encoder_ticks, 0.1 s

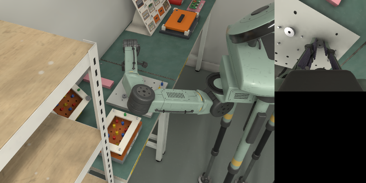R joints -25 106 87 109 -106 -88 -90, 628 -239 20, 0 0 -100, 12 -99 0, 22. Torso joints 568. Base. Camera 501 899 1094, 6 -71 -71, -100 -8 0
1759,3254,3035,3283,837,1051,1024,22,568,0,0,2048

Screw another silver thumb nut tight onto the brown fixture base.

1759,3264,3016,3275,822,1034,1028,0,568,0,0,2048
